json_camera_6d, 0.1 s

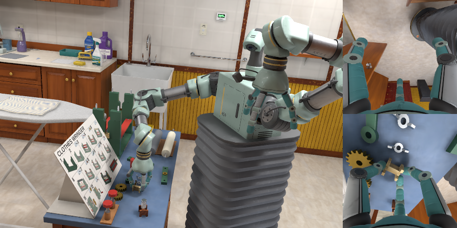R -133 322 1448, -8 93 35, 95 18 -26, 31, tips 0 -43 148, 12 7 147, -12 7 146. L 256 19 909, -8 93 35, -37 -36 86, 142, tips 0 82 147, 71 -41 147, -71 -41 147. Base. Camera 840, 9 -93 -35
{"right": {"position": [-0.133, 0.322, 1.448], "rotation": [0.302, -0.313, 0.900, 0.950, 0.181, -0.256], "gripper": 0.031, "thumb": [0.000, -0.043, 0.148], "index": [0.012, 0.007, 0.147], "middle": [-0.012, 0.007, 0.146]}, "left": {"position": [0.256, 0.019, 0.909], "rotation": [-0.925, 0.057, -0.375, -0.370, -0.356, 0.858], "gripper": 0.142, "thumb": [0.000, 0.082, 0.147], "index": [0.071, -0.041, 0.147], "middle": [-0.071, -0.041, 0.147]}, "base": [0.000, 0.000, 0.000]}

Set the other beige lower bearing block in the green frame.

{"right": {"position": [-0.132, 0.316, 1.448], "rotation": [0.306, -0.307, 0.901, 0.948, 0.181, -0.260], "gripper": 0.016, "thumb": [0.000, -0.036, 0.147], "index": [0.012, 0.002, 0.146], "middle": [-0.012, 0.003, 0.146]}, "left": {"position": [0.256, 0.019, 0.909], "rotation": [-0.925, 0.057, -0.375, -0.370, -0.356, 0.858], "gripper": 0.142, "thumb": [0.000, 0.082, 0.147], "index": [0.071, -0.041, 0.147], "middle": [-0.071, -0.041, 0.147]}, "base": [0.000, 0.000, 0.000]}
